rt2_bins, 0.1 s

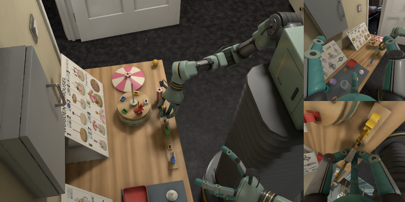R 465 -207 77, 31 32 -90, -95 12 -29, 10, tips 0 -22 150, 8 4 147, -7 4 147. L 424 251 451, 67 -70 -25, -61 -71 34, 142, tips 0 82 147, 71 -41 147, -71 -41 147. Base. Camera 649 609 1406, -8 -56 -82, -99 17 -2

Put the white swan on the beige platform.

0 131 125 141 129 130 130 255 128 128 128 128 128 128 128 128 128 128 128 128 128 128 128 0 128 128 128 128 128 128 128 128 128 128 128 128
